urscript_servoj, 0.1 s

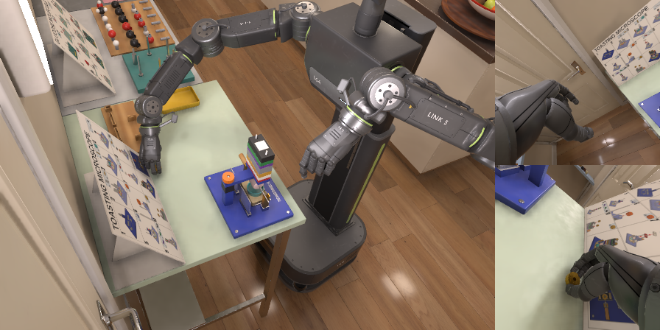R joints 76 37 -102 58 126 -42 -61, 621 -214 15, 0 0 -100, 49 87 0, 19, tips 13 22 104, 20 54 105, 5 54 105, -8 34 54, -18 33 48. L joints 142 66 -110 112 95 -81 43, 472 279 420, 0 0 -100, -100 4 0, 33, tips 13 -8 105, 12 -70 105, 5 -37 62, -9 -34 56, -18 -32 50. Torso joints 740. Base. Camera 926 606 1046, -41 -50 -76, -81 58 6
servoj([1.3191, 0.6530, -1.7767, 1.0052, 2.1985, -0.7281, -1.0594]) # right
rq_move(194) # right
set_thumb([0.013, 0.022, 0.104]) # right
set_index([0.020, 0.054, 0.105]) # right
set_middle([0.005, 0.054, 0.105]) # right
set_ring([-0.008, 0.034, 0.054]) # right
set_little([-0.018, 0.033, 0.048]) # right
servoj([2.4871, 1.1519, -1.9230, 1.9601, 1.6511, -1.4153, 0.7499]) # left
rq_move(151) # left
set_thumb([0.013, -0.008, 0.105]) # left
set_index([0.012, -0.070, 0.105]) # left
set_middle([0.005, -0.037, 0.062]) # left
set_ring([-0.009, -0.034, 0.056]) # left
set_little([-0.018, -0.032, 0.050]) # left
set_torso([0.740])
set_base([0.000, 0.000, 0.0000])

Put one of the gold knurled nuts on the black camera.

servoj([1.3939, 0.6952, -1.7901, 1.1110, 2.1625, -0.7624, -0.9958]) # right
rq_move(242) # right
set_thumb([0.014, 0.034, 0.101]) # right
set_index([0.019, 0.049, 0.104]) # right
set_middle([0.005, 0.048, 0.103]) # right
set_ring([-0.008, 0.034, 0.052]) # right
set_little([-0.018, 0.033, 0.047]) # right
servoj([2.4878, 1.1529, -1.9229, 1.9613, 1.6510, -1.4158, 0.7502]) # left
rq_move(152) # left
set_thumb([0.013, -0.008, 0.104]) # left
set_little([-0.017, -0.032, 0.049]) # left
set_base([0.000, 0.000, 0.0005])
